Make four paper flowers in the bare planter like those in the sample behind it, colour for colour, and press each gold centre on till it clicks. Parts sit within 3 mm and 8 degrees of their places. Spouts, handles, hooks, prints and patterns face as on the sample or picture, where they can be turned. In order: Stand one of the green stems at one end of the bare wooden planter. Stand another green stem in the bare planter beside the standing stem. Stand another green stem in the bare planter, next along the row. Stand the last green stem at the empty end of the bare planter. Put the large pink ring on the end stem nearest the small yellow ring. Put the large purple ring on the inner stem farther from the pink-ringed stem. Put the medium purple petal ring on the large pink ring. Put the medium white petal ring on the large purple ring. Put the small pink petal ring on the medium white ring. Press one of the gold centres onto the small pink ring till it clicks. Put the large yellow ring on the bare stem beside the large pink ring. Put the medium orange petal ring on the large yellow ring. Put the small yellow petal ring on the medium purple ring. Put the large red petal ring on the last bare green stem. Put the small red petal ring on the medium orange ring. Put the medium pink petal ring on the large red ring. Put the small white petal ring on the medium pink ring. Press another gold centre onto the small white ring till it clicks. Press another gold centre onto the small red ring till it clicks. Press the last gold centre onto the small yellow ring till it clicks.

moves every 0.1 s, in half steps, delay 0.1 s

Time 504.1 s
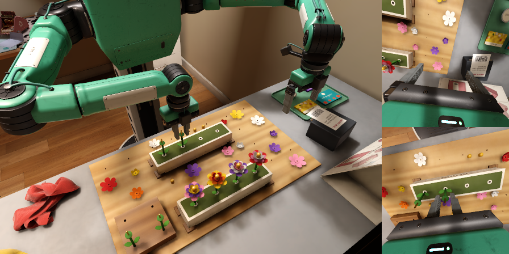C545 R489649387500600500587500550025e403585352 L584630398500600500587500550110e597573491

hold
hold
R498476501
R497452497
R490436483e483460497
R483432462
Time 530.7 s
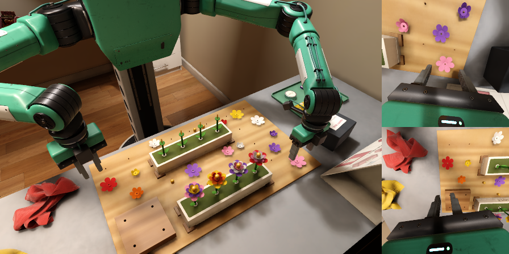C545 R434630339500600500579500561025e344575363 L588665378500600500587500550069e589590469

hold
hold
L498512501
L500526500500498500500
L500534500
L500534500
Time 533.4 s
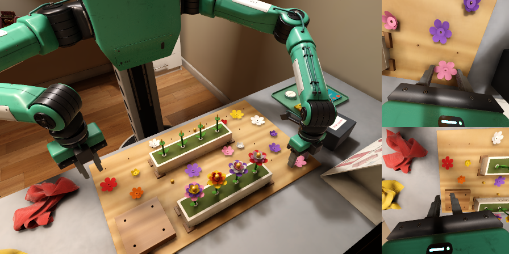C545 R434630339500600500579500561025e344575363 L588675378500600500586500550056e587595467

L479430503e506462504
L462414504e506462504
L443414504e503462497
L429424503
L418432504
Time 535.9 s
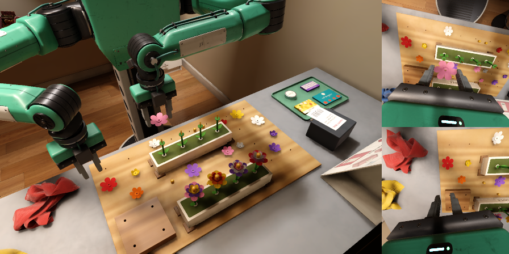C545 R434630339500600500579500561025e344575363 L474625379500600501587499549056e552568429

L500510504
hold
hold
L501498502
hold
hold
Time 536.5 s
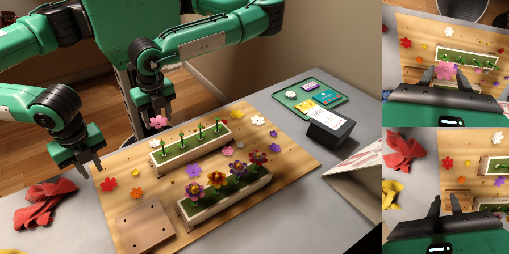C545 R434630339500600500579500561025e344575363 L474627379500600500587500549056e552570428

hold
L502498504
hold
L502498504
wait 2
L501514502
L500532500
L499544498
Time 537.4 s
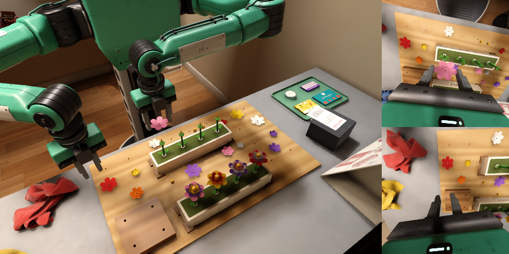C545 R434630339500600500579500561025e344575363 L474629379500600501587500549056e552570428

L502546499
L501538502e497516497
L501526502
L501514502
L502508504
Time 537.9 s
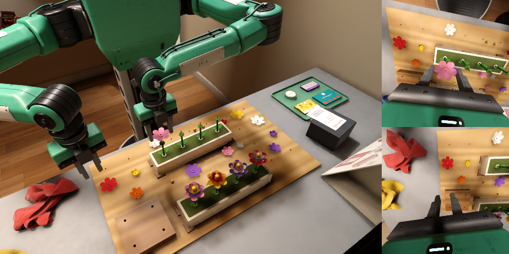C545 R434630339500600500579500561025e344575363 L474639378500600501587500549056e551576428

hold
hold
hold
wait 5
Re505490498 L500506500
L499512498
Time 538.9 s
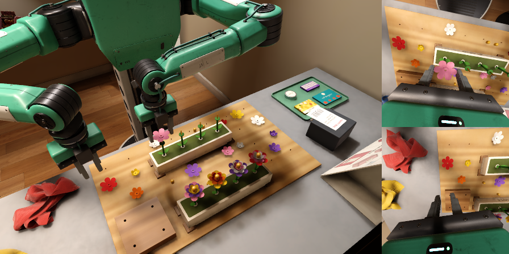C545 R434630339500600500579500561025e344575363 L474640378500600500587500549056e552576428

L498516501
L499516503
L502516504
L502516504
L500512504
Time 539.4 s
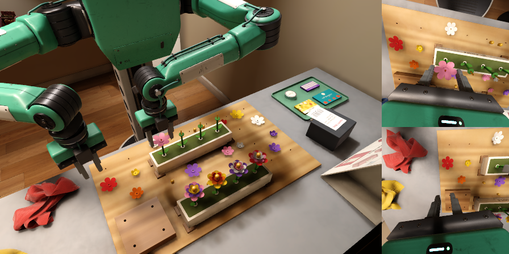C545 R434630339500600500579500561025e344574363 L474645378500600501587500549056e551578427

L499508503
L501504502
hold
hold
hold
L502498504500500500509
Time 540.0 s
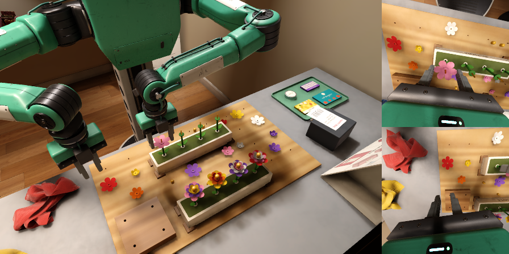C545 R434630339500600500579500561025e344574363 L474647378500600500587500549056e551580427

hold
hold
hold
hold
hold
L499478503
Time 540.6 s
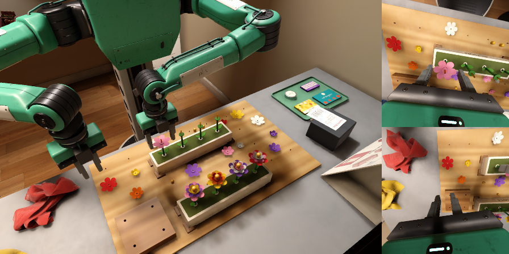C545 R434630339500600500579500561025e344574363 L474647378500600501587500549065e551580427

L504462500
L535472491498494501500
L565492480500490500500e530492519
L581514475500488500500
L580534473500488500500
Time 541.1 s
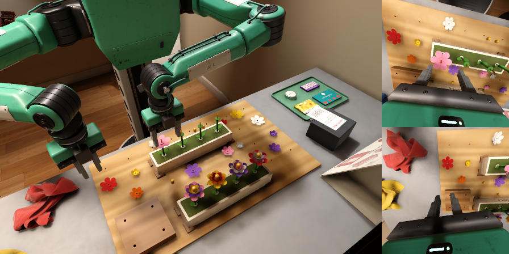C545 R434630339500600500579500561025e344574363 L481642375500600500585500552065e555577430

L569554478500488500500
L554564483500488500500
L529566491
L509560500497496499500e495528498
L502544504
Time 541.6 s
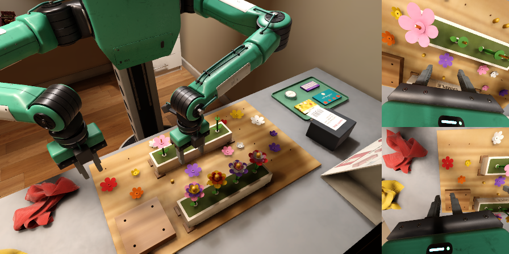C545 R434630339500600500579500561025e344573363 L497657369500600501579500561065e561585434

L501526502
L501514502
L499506503
L499502503
hold
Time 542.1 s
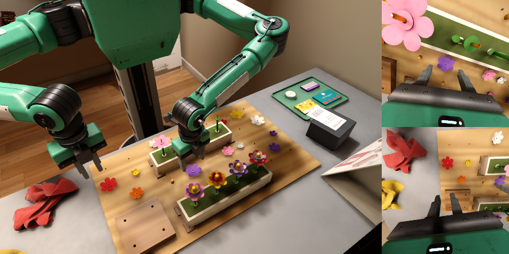C545 R434630339500600500579500561025e344574363 L498665369500600500579500562065e560589434

hold
hold
L502518504
L504538505
L503540503
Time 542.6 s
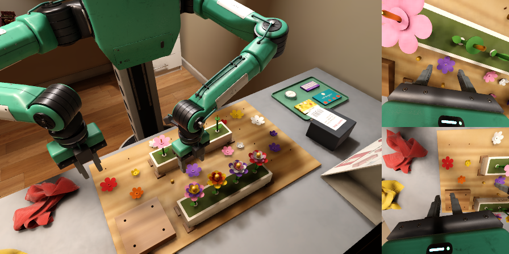C545 R434630339500600500579500561025e344574363 L498668370500600500579500562065e560590434

L501534502
L499522503
L500512504
hold
hold
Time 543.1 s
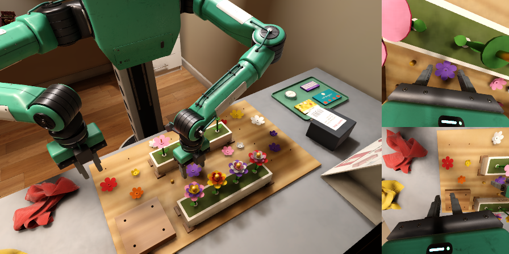C545 R434630339500600500579500561025e344574363 L498675370500600500579500561065e559595434

L501498502500500500497
L501498502500500500496
L501498502500500500497
hold
L501498502500500500497
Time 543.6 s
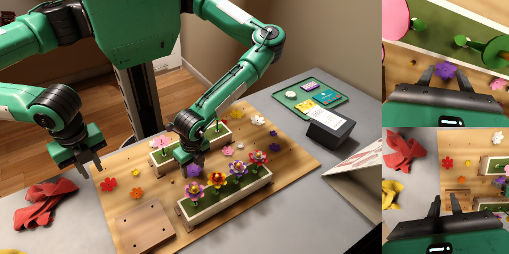C545 R434630339500600500579500561025e344574363 L498675370500600500579500562059e559595434

hold
L502498504500500500497
hold
L501498502500500500497
hold
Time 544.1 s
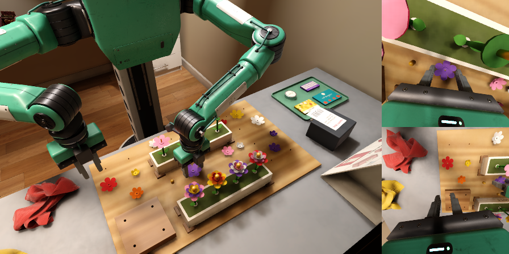C545 R434630339500600500579500561025e344574363 L498675370500600500579499562052e559595434

L499498503
hold
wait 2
L502480504
L502458504e507474501
L501432502e505460498
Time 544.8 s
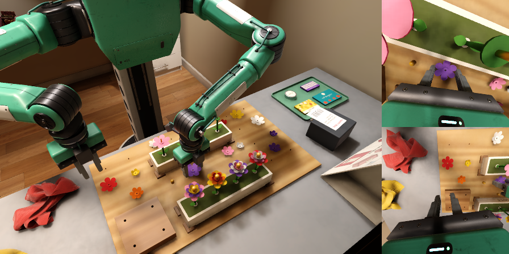C545 R434630339500600500579500561025e344574363 L498674370500600501579499561052e559594434

L499412503500502500500e509452500
L503406507500516500500
L504408514500530500500
L509410525500534500500
L511414535500534500500
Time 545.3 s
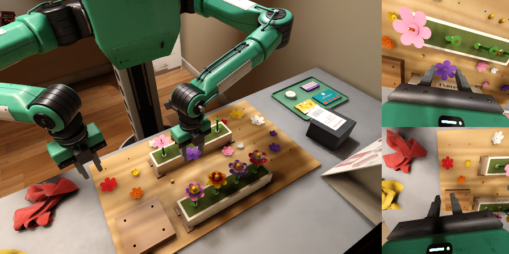C545 R434630339500600500579500561025e344574363 L498652371500600500586500552052e563582436

L513420544500534500500e526456524
Re505506498 L515424553501536502500e532454532
L518430560501536502500
L520440565502534499500
L520450565502532499500
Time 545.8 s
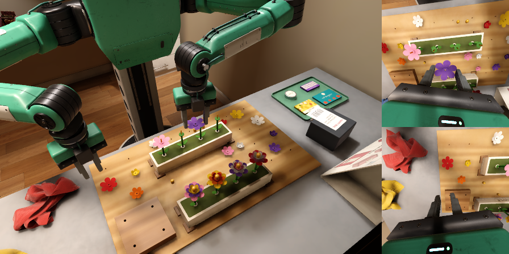C545 R434630339500600500579500561025e344574363 L502630383500600500598500520052e572569444

L517466563500528500500
R501498502 L512490543500518500500
L507510521
L501514506502502499500
L499510503
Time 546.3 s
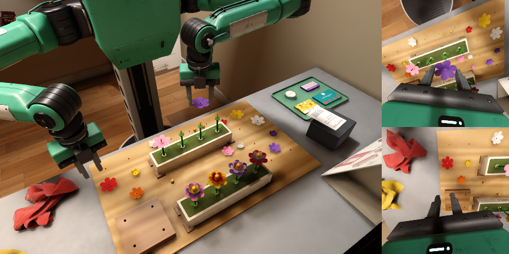C545 R434630339500600500579500561025e344574363 L505624396500600500600500499052e578567453

hold
hold
hold
hold
L501516502
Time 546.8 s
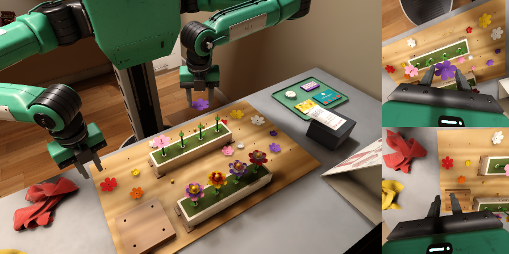C545 R434630339500600500579500561025e344574363 L505625396501600500600499499052e578567452

L501534502
L501548502
L501552502
L499544503e498520496
L499530503
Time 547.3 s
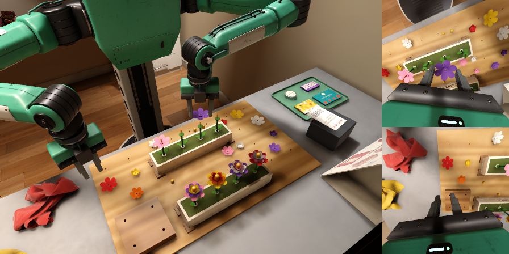C545 R434630338500600500579500561025e344574363 L505636396500600501600500499052e578573452

L501518502
L501510502
hold
hold
L500498504
hold
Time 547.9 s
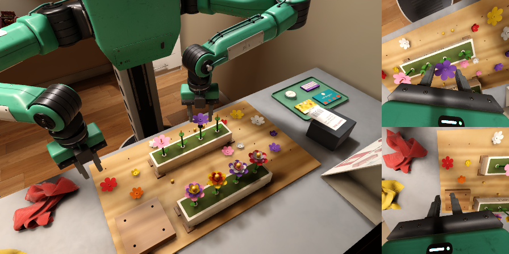C545 R434630339500600500579500561025e344575363 L505640396501600500600499499052e578575451

hold
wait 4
L501506502
L501512502
L501516502
L499516503
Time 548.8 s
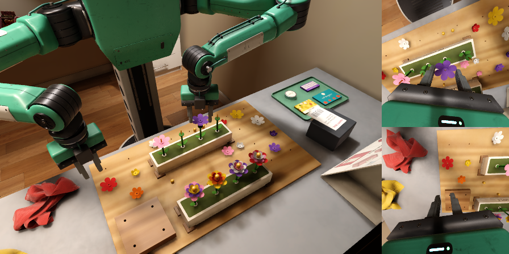C545 R434630339500600500579500561025e344575363 L505642396501600500600499499052e578576451

L499516503
L501516502
L502512504
L502508504
hold
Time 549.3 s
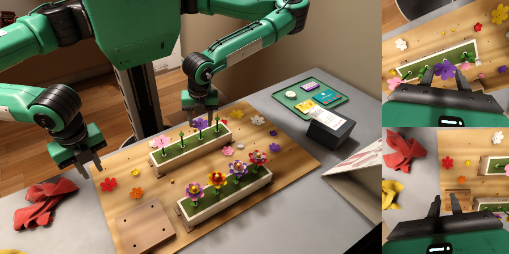C545 R434630339500600500579500561025e344575363 L505646396501600500600499499052e578579451

hold
hold
L499498503498500501508
hold
hold
hold
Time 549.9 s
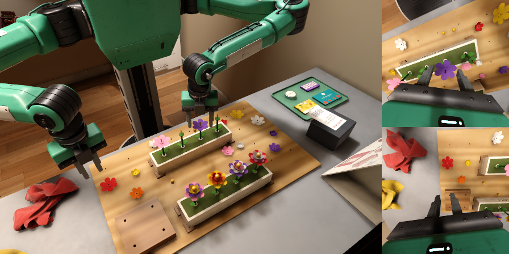C545 R434630339500600500579500561025e344575363 L505647396500600500600500499060e578579451

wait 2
L501478502
L507460501500498500500
L535462500500486500500
L565474499500472500500
L582488498500466500500e532490547
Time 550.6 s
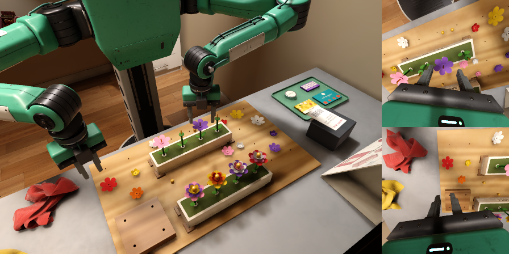C545 R434630338500600500579500561025e344575363 L508641395500600500600500504060e580576453

L586498497500466500492
L585504495500466500500
L585508495500466500500
L586514497500466500500
L584516497500466500500
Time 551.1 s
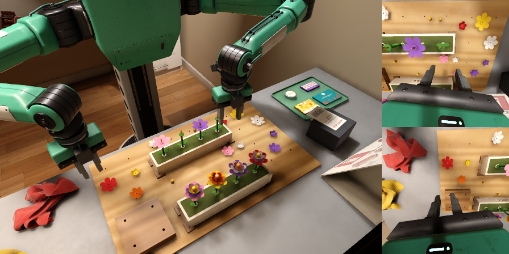C545 R434630339500600500579500561025e344575363 L531641394500600500593500536052e588576467

L582518496500466500500e516508530
L582522496499464498500e514506527
L582526496499466498500e512510523
L580532497500466500500e509514520
L575534495500466500500
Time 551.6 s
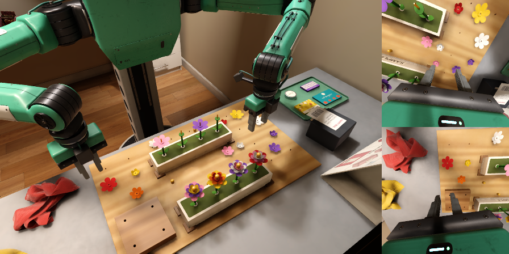C545 R434630339500600500579500561025e344575363 L555647393500600500577500564052e593579477

L568542496499466498500
L554552498499468498500
L537554499499472498500
L518542501500484500500
L505526502500494500500
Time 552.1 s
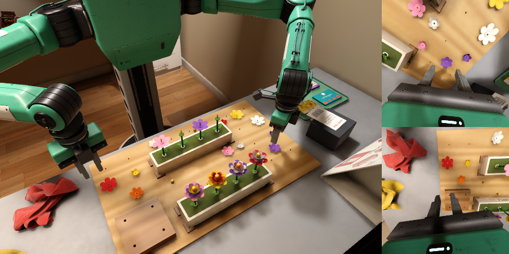C545 R434630339500600500579500561025e344575363 L571660392500600501553500585052e594585480

L501514502
L498508501
hold
hold
hold
